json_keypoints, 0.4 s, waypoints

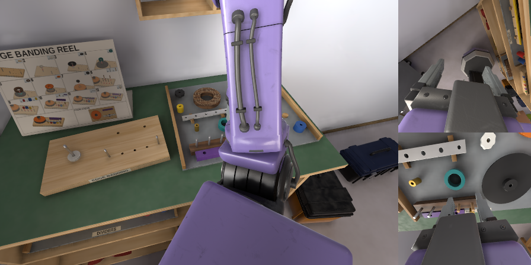R 186 -550 893, 1 2 -100, -71 -71 -2, 52. L 428 277 950, 0 0 -100, 0 -100 0, 94. Base. Head -62 51. Camera 86 -67 1384, 30 -56 -77, -88 -47 0
{"right": {"points": [185.4, -551.6, 1013.0, 211.8, -524.2, 893.6, 161.1, -575.1, 892.3]}, "left": {"points": [427.9, 277.1, 1070.1, 427.9, 220.1, 950.2, 427.9, 334.1, 950.1]}, "base": [0.0, 0.0, 0.000], "head": [-1.084, 0.886]}

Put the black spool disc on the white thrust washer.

{"right": {"points": [90.4, -635.0, 993.8, 115.8, -609.1, 873.9, 65.1, -660.0, 873.7]}, "left": {"points": [427.9, 277.0, 1070.3, 428.0, 220.0, 950.3, 428.0, 334.0, 950.3]}, "base": [0.1, 0.0, 0.000]}
